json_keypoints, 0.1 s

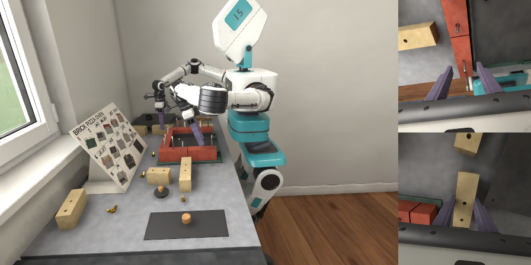R 532 -191 53, 0 0 -100, -1 -100 0, 44. L 299 184 111, -34 0 -94, -1 -100 0, 59. Base. Camera 321 1106 521, -1 -93 -37, -100 3 -3
{"right": {"points": [532.0, -191.2, 172.7, 532.6, -159.3, 52.7, 531.7, -223.2, 52.7]}, "left": {"points": [340.4, 183.4, 223.8, 299.2, 144.4, 110.9, 299.7, 223.3, 111.0]}, "base": [0.0, 0.0, 0.000]}

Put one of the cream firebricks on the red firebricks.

{"right": {"points": [532.0, -191.3, 182.7, 532.5, -164.4, 62.7, 531.8, -218.2, 62.7]}, "left": {"points": [340.6, 183.4, 223.7, 299.3, 144.4, 110.9, 299.8, 223.3, 111.1]}}
